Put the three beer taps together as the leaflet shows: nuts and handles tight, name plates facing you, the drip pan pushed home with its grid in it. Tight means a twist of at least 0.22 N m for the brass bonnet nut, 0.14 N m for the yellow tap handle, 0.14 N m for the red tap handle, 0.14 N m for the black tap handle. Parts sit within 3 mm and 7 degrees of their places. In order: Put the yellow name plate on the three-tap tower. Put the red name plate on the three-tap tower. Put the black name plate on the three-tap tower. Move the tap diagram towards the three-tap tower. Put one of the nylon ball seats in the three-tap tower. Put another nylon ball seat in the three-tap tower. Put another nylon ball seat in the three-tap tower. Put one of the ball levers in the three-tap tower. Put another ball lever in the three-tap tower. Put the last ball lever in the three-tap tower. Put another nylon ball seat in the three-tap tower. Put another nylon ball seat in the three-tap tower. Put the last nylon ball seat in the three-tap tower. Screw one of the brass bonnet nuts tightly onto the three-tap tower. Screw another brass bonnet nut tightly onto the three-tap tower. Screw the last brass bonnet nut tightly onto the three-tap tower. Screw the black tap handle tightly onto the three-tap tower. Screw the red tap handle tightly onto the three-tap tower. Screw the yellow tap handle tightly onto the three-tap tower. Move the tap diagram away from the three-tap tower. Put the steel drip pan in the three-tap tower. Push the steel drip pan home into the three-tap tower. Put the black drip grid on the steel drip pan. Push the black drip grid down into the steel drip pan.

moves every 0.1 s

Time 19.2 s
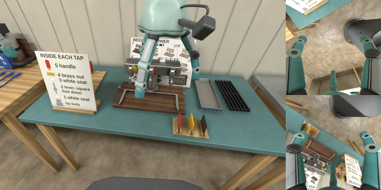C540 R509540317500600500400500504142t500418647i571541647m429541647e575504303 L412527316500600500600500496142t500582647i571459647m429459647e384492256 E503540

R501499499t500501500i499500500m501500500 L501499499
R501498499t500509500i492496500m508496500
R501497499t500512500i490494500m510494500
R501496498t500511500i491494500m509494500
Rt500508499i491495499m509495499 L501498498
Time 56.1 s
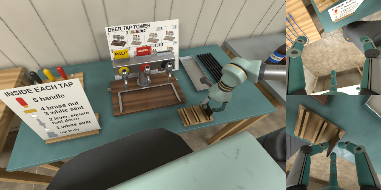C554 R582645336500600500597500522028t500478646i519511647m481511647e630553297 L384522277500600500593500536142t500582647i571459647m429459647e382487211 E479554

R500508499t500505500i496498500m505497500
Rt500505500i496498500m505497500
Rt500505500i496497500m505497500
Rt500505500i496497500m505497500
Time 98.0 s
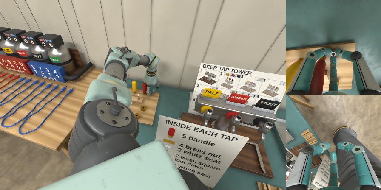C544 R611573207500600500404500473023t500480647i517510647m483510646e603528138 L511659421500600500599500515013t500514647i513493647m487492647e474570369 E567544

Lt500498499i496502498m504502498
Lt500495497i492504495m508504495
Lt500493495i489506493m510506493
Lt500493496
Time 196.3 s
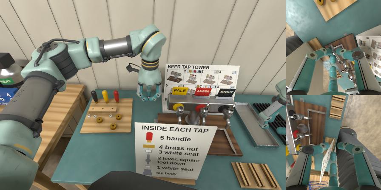C542 R582574306500600500466500406023t500480647i517510647m483510646e633528260 L501599354500600500495500600010t500517646i511494646m491494645e434547333 E512542

hold
hold
hold
hold
hold
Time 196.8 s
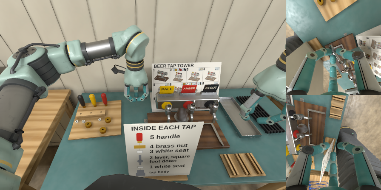C542 R577574311500600500473500404023t500480647i517510647m483510646e631528268 L493599354500600500488500599010t500517646i511494646m491494645e428548328 E508542

hold
R488498506501502504500t500498500i502501500m498501500 L498499498499503491500
R476498515501504508500 L496499497498505483500
R462498525501507515500 L494499496498507475500
R451498532501509519500i501500500 L493499496498508472500
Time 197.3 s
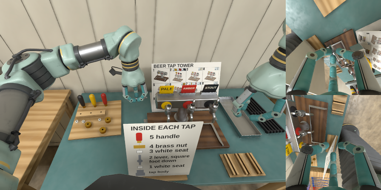C542 R571574315493600501470498405027t500478647i519511647m481510646e629530272 L493599354514599498493503600010t500517646i511494646m491494645e421553327 E508542

R446498535501511523500 L493500496498508470500i500504499m502506498
R445498536501512524500 L494500495499509470500t500491496i499504499m502507498
R445499536501512525500 L495500495500508470500t500490496i498505498m503508497
R445499537500512526500 L496500495500508470500
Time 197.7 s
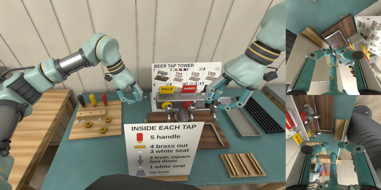C542 R554574326469595503460490409027t500478647i519511647m481511646e624537281 L492599352544590494503505600010t500517646i510494645m491494646e408565321 E508542

R445499537499511526500 L496500495501507471500t500491496
R444499537498511526500 L496500496501506473500
R444499537498510526500 L497500497501504481500
R446499536498510525500
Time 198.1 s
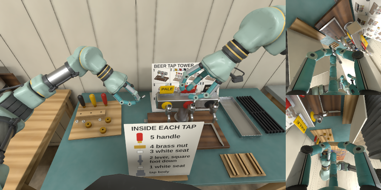C542 R538574337448585506454478414028t500478647i519511647m481511646e618548291 L492599351566575491511502599010t500517646i510494645m491494646e400577314 E508542

R453499531498508521500
R462500524498506515500
R470505515 L500498498500500499500
R475512509 L500498498
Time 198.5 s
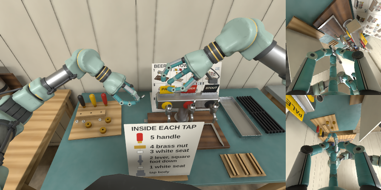C542 R522574347431572509453465419028t500478647i519511647m481511646e611556297 L492599351570571491512501599010t500517646i510494645m491494646e399578313 E508542

R477518504
R476522502
R476523502
R476524502 Li500505499
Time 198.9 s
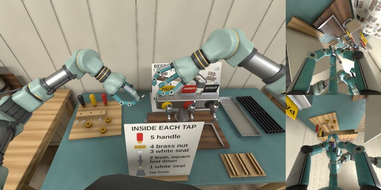C542 R514580349430571509453464419028t500478647i519511647m481511646e606560300 L492599351570570491512501599010t500517646i510494645m491494646e399578313 E508542

R478521502
R481519501
R487512500
hold
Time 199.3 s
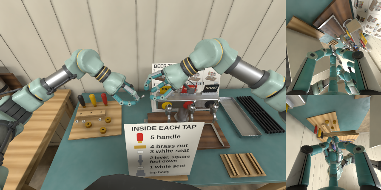C542 R508587350430571509453464419028t500478647i519511647m481511646e602564302 L492599351570570491512501599010t500517646i510494645m491494646e399578313 E508542

hold
hold
hold
R494504499505496498500
R488509500510492496500
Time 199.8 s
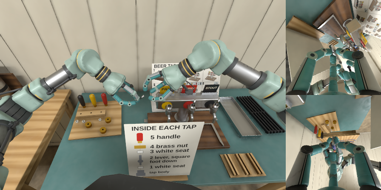C542 R507588350430571509454465419028t500478647i519511647m481511646e601564303 L492599351570570491512501599010t500517646i510494645m491494646e399578313 E508542

R484512500510491496500
R484512500508493497500
R487511500504497498500
R489510500
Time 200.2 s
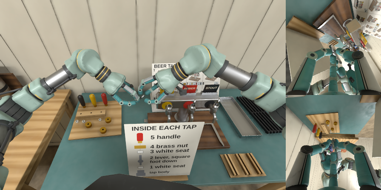C542 R502592351432573510459475412028t500478647i519511647m481511646e598565304 L492599351570570491512501599010t500517646i510494645m491494646e399578313 E508542

R493507500
hold
hold
Rt500505500i496498500m503498500
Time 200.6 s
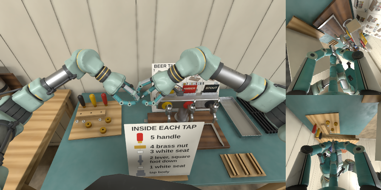C542 R500594351433573511459475412028t500478647i519511647m481511646e596566305 L492599351570570491512501599010t500517646i510494645m491494646e399578313 E508542

Rt500506500m504498500
Rt500506500i496498500m504498500
Rt500506500i496497500m504498500
Rt500506500i496497500m504498500
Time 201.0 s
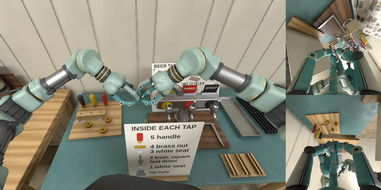C542 R500594351433573511459475412017t500485647i515509647m485509646e596566305 L492599351570570491512501599010t500517646i510494645m491494646e399578313 E508542

Rt500506500i496497500m504498500
Rt500506500i495498500m504498500
Rt500506500i495498500m504498500
Rt500501499i495498500m504497500
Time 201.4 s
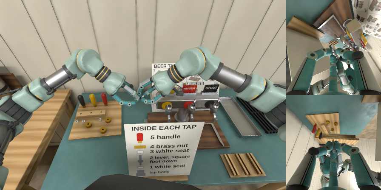C542 R500594351433573511459475412007t500491647i511506647m489507647e596566305 L492599351570570491512501599010t500517646i511494645m492494646e399578313 E508542

Ri495497500m502499500
Rt500505497i496497497m504497497
Rt500510496i493496495m508496495 Lt500490495i499504498m503509496
Ri492496494m509495494
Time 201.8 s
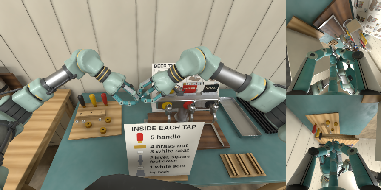C542 R500594351433573511459475412003t500492647i509505647m490506647e596566305 L492599351570570491512501599010t500517646i511495645m492494646e399578313 E508542

Rt500507497i493496496m507496496
Ri493495496m507495496 Li499504499
Rm508495496
Ri492495495
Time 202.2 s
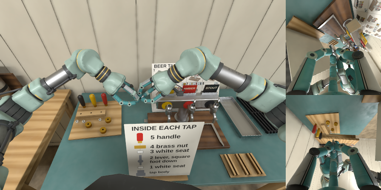C542 R500594351433573511459475412003t500493647i509505647m490506647e596566305 L492599351570570491512501599010t500517646i511494645m492494645e399578313 E508542

Rt500507497m508495495
hold
Rm509495495
hold
Ri491495495 Lt500495498i499502500m501504499
Lt500501500i499500500m500501500
Rt500508496i491495494m510494494 Lt500502500i501499500m499499500
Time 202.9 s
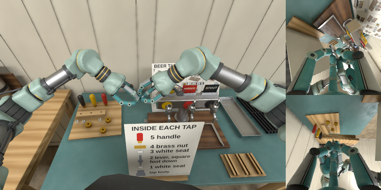C542 R500594351433573511459475412003t500493647i508505647m490506646e596566305 L492599351570570491512501599011t500517646i511494646m492493646e399578313 E508542

Lt500503500i503499500m497499500
Ri490494494 Lt500503500i504498500m496499500
Lt500507500i509495500m488495500
Rm511493494 Li509495500m485494500
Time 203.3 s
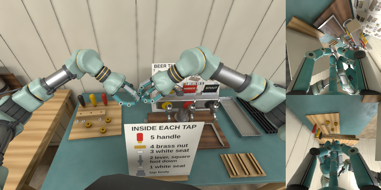C542 R500594351433573511459475412002t500493647i508505646m490506646e596566305 L492599351570570491512501599019t500522647i515492646m488491645e399578313 E508542

Lt500504500i508496501m484494501
Lm493497501
Li502499501
L497495499i501499500m500501501
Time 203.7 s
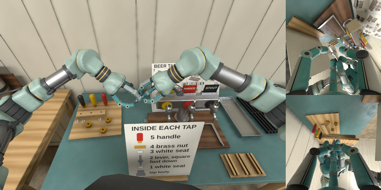C542 R500594351433573511459475412002t500493647i508505646m490506647e596566305 L492599351570570491512501599036t500526647i522488647m477486646e399578313 E508542

L491489500
L484482501
L480478502m501501500
L476478502501501502500t500499500i499500500
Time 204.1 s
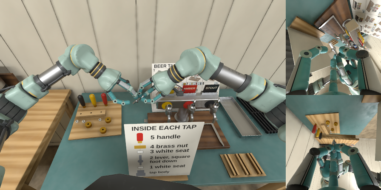C542 R500594351433573511459475412002t500493647i508505646m490506647e596566305 L487595352570571491512501599036t500526647i522487646m477487647e397576312 E508542

L474480504502502504500t500496499i495503498m506503498
L469488506505505509500t500497500i497501500m503501500
L462498511509508515500t500498499i498501499m503501499
L456509514512512522500t500496498i495503498m505503498
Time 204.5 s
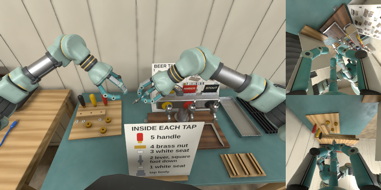C542 R500594351433573511459475412002t500493647i508505646m490506647e596566305 L478591354564576491516498599029t500523646i519489646m480488646e394569311 E508542

L452516516514515526500t500499500i500500501m500501500
L450519516513517528500t500497500i497502499m504502499
L450521517513518529500t500495499i494503498m506504498
L450521517511519530500t500502501i502499501m498499501
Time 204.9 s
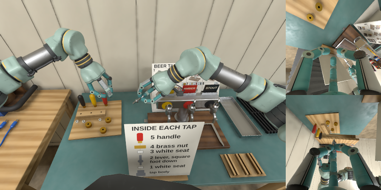C542 R500594351433573511459475412002t500493647i508505646m490506647e596566305 L460599360535593495537491592019t500518645i515491644m485492644e393559312 E508542

L451521517510519530500t500503501i503498502m497498502
L455519516508518528500
L462516513506515524500i502499501
L473511509504511517500
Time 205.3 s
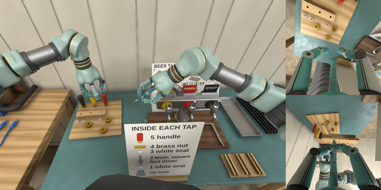C542 R500594351433573511459475412002t500493647i508505646m490506647e596566305 L445606365506600499556497583028t500522646i519489647m481489647e394552313 E508542

L485505504502506510500
hold
hold
hold
hold
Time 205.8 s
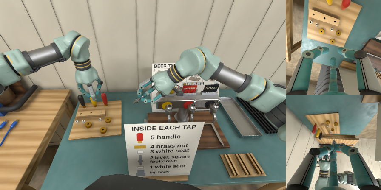C542 R500594351433573511459475412002t500493647i508505646m490506647e596566305 L442607366500600500559500581028t500522646i519489647m481489647e395551313 E508542

Ri489495494m511493493
hold
L502499498
hold
hold
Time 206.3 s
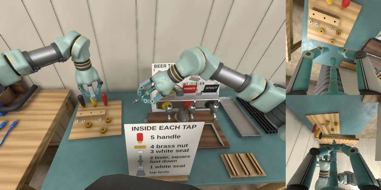C542 R500594351433573511459475412002t500493647i508505646m490506646e596566305 L442607366500600500559500581028t500522646i519489647m481489647e395551313 E508542

hold
R501487498
R502476499500500499500
R509466501497502493500
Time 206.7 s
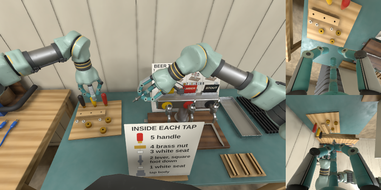C542 R500591351433573511459475412002t500493647i508505646m490506646e596565305 L442607366500600500559500581028t500522646i519489647m481489647e395551313 E508542

R519466503494504485500
R533472506490508475500
R545481509488510468500
R553489511488513463500
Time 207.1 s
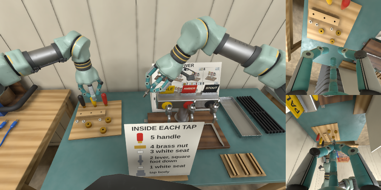C542 R511583353455589507446479418002t500493647i508505646m490506646e593548307 L442607366500600500559500581028t500522646i519489647m481489647e395551313 E508542

R556497511489514462500
R552505510491513463500
R545514509492512467500
R532520506495508477500
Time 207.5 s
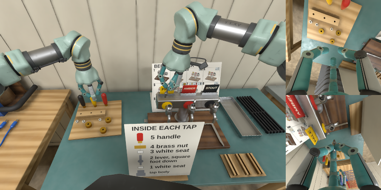C542 R526585357488599502432493427002t500493647i508505646m490506646e585532308 L442607366500600500559500581028t500522646i519489647m481489647e395551313 E508542

R519523503
R509518500
R504510498500501498500
hold
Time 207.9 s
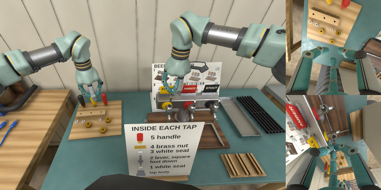C542 R531591358500600500428500430002t500493647i508505646m490506646e582532309 L442607366500600500559500581028t500522646i519489647m481489647e395551313 E508542

R500500498t499507496i490494494m512494492
hold
hold
R501508498502499500500
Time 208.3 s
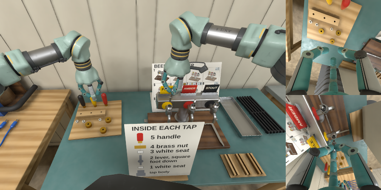C542 R531591358500600500428500430002t500493647i508505646m491506646e582532309 L442607366500600500559500581028t500522646i519489647m481489647e395551313 E508542

R501516498503499500500
R502522497
R502521498503500501500
R501518498
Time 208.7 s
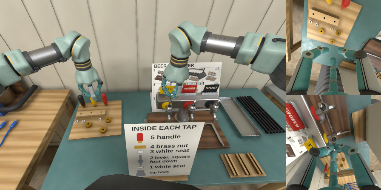C542 R531597357500600502429502430002t500493647i508505646m491506646e584536309 L442607366500600500559500581028t500522646i519489647m481489647e395551313 E508542

R501515498
R501513498
R501512498
R501509498
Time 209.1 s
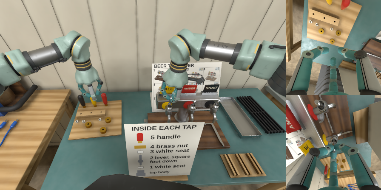C542 R531603357499600503429502430002t500493647i508505646m491506646e585539309 L442607366500600500559500581028t500522646i519489647m481489647e395551313 E508542

hold
hold
hold
hold
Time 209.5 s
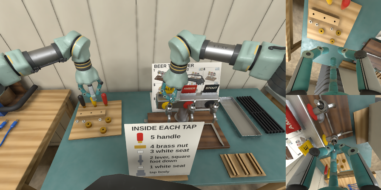C542 R531603358499600504429502430002t500493646i508505646m491506645e585540310 L442607366500600500559500581028t500522646i519489647m481489647e395551314 E508542

R501498499
R501495498
R502498498
R502502498
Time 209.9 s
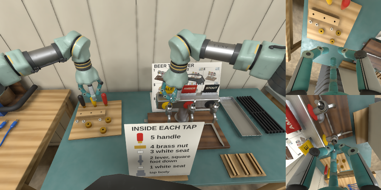C542 R531602357499600503429502430002t500493646i508505646m491506646e585540309 L442607366500600500559500581028t500522646i519489647m481489647e395551313 E508542

R502503498
hold
hold
hold
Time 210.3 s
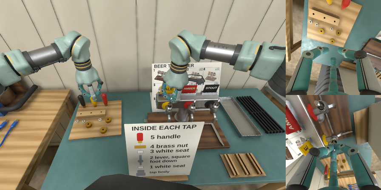C542 R531603358499600504429502430002t500493646i508505646m491506645e586540310 L442607366500600500559500581028t500522646i519489647m481489647e395551314 E508542

hold
hold
R500497499t499507497i489495494m511494494
R499494499
R499498499
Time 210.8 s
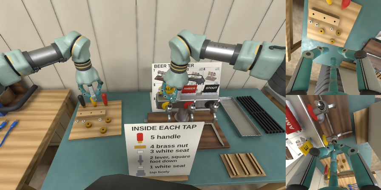C542 R531602358499600503429502430002t500493647i508505646m490506646e585540310 L442607366500600500559500581028t500522646i519489647m481489647e395551314 E508542

R498502499
R499504498
hold
hold
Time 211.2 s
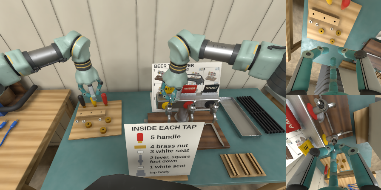C542 R530603358499600504429502430002t500493647i508505646m490506646e585540310 L442607366500600500559500581028t500522646i519489647m481489647e395551314 E508542

hold
R501502499
hold
R501500499
R502496499
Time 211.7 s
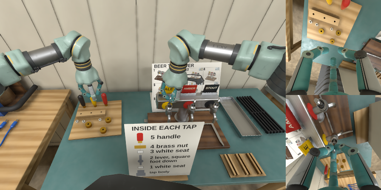C542 R530603358499600504429502430002t500493647i508505646m490506646e585540310 L442607366500600500559500581028t500522646i519489647m481489647e395551314 E508542

hold
R502500499
R502503499
hold
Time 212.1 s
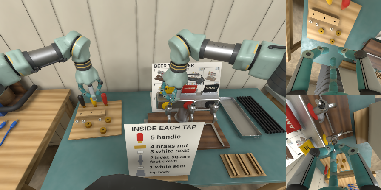C542 R531603358499600503429502430002t500493647i508505646m490506646e585540310 L442607366500600500559500581028t500522646i519489647m481489647e395551313 E508542

hold
hold
hold
hold
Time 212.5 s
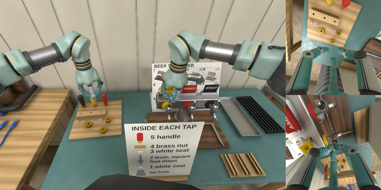C542 R531603358499600504429502430002t500493647i508505646m490506646e585540310 L442607366500600500559500581028t500522646i519489647m481489647e395551314 E508542

hold
R501498498
R500495497
R500498496
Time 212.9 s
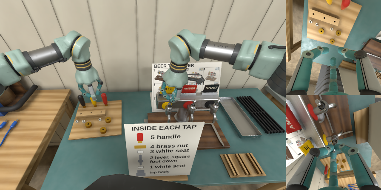C542 R531602358499600503429502430002t500493647i508505646m490506646e585540310 L442607366500600500559500581028t500522646i519489647m481489647e395551313 E508542

R500502496
hold
R501503497
hold
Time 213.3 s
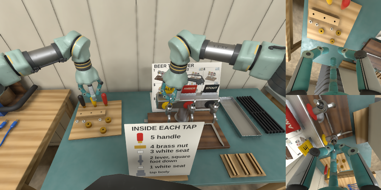C542 R531603357499600504429502430002t500493647i508505646m490506646e585540310 L442607366500600500559500581028t500522646i519489647m481489647e395551314 E508542

hold
R501502499
hold
R501500499
R502496499
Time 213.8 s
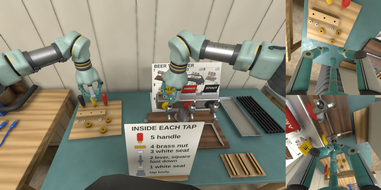C542 R531603357499600504429502430002t500493647i508505646m490506646e585540310 L442607366500600500559500581028t500522646i519489647m481489647e395551314 E508542

R503496500
R503500500
R503503500
hold
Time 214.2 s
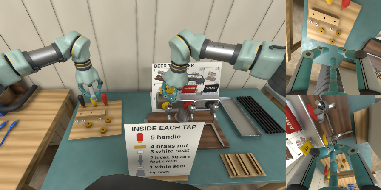C542 R531603358499600503429502430002t500493647i508505646m490506646e585540309 L442607366500600500559500581028t500522646i519489647m481489647e395551313 E508542

hold
R501502499
hold
hold
